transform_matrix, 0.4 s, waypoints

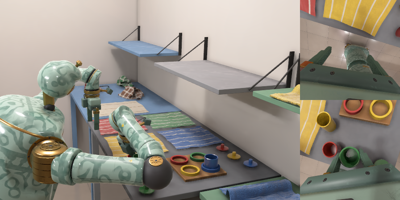R 504 -89 848, 40 20 -90, 42 -91 -2, 53. L 399 210 913, 0 0 -100, 0 -100 0, 110. Base. Camera 66 -1205 1408, 38 89 -26, 92 -39 1
right matrix: 0.818 0.416 0.398 0.504 0.366 -0.909 0.198 -0.089 0.444 -0.016 -0.896 0.848; gripper: 0.053
left matrix: 1.000 0.001 -0.001 0.399 0.001 -1.000 0.000 0.210 -0.001 0.000 -1.000 0.913; gripper: 0.110
base: 0.000 0.000 0.000

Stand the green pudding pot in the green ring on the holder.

right matrix: 0.816 0.417 0.401 0.659 0.364 -0.909 0.204 -0.071 0.450 -0.020 -0.893 0.855; gripper: 0.050
left matrix: 1.000 0.001 0.000 0.399 0.001 -1.000 0.000 0.210 0.000 0.000 -1.000 0.913
